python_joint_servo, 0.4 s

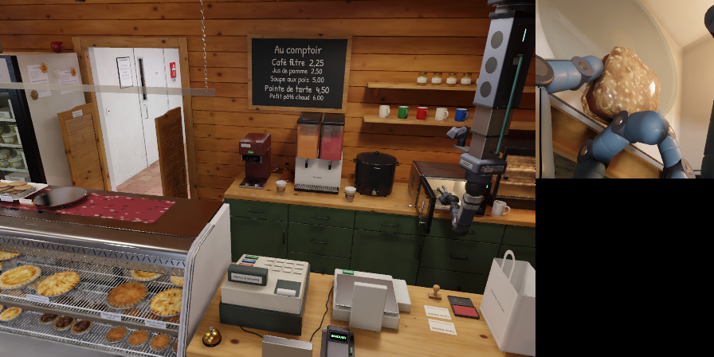R joints 22 9 108 -5 -48 93, 542 -193 1018, 89 -29 -35, -31 -95 0, 56, tips 0 -35 145, 86 0 147, -1 38 148, 21 0 94. Torso joints 416. Base. Camera -1724 1421 2126, 92 -11 -37, -12 -99 1
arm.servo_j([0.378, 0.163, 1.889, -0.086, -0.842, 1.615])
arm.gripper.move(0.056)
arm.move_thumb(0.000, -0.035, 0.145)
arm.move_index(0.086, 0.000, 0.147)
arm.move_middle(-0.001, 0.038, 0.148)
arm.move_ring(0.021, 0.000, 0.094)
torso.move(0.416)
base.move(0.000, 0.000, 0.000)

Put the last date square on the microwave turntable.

arm.servo_j([0.381, 0.446, 1.469, -0.078, -0.771, 1.596])
arm.gripper.move(0.041)
arm.move_thumb(0.000, -0.031, 0.144)
arm.move_middle(0.000, 0.032, 0.147)
arm.move_ring(0.020, 0.000, 0.094)
